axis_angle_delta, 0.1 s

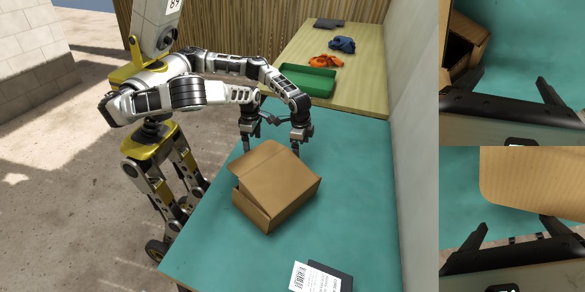R 427 34 112, 14 0 -99, 1 -100 0, 110. L 603 111 87, 20 7 -98, 8 99 9, 110. Base. Camera 640 -700 745, -33 69 -65, 90 43 -1

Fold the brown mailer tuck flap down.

right position: -1.1 -0.8 1.8; rotation: 0.47 0.58 0.66 0.2
left position: 1.2 -0.1 -1.1; rotation: -0.68 -0.10 -0.72 13.1; gripper: 11.0
base: 0.0 0.0 0.0
